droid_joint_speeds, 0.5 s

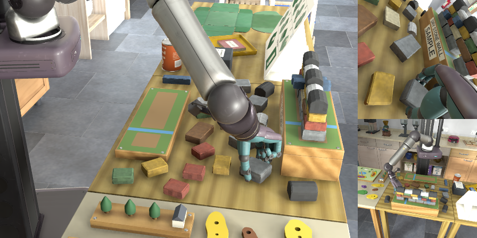R joints 35 71 -19 61 -113 -62 49, 572 -341 17, 10 -9 -99, 68 74 0, 48, tips 15 14 125, 23 77 126, 6 77 126, -10 40 66, -21 39 60. Torso joints 630. Base. Camera 331 -1174 627, 7 87 -49, 100 -8 0

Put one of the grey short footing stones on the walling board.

[-0.04, -0.22, -0.03, 0.26, 0.04, 0.06, 0.04, 0.69, 0.004, 0.057, -0.014, -0.001, -0.026, -0.006, -0.002, -0.033, -0.008, 0.000, 0.000, -0.007, 0.001, 0.000, -0.005, 0.000, 0.000, 0.000, 0.000]
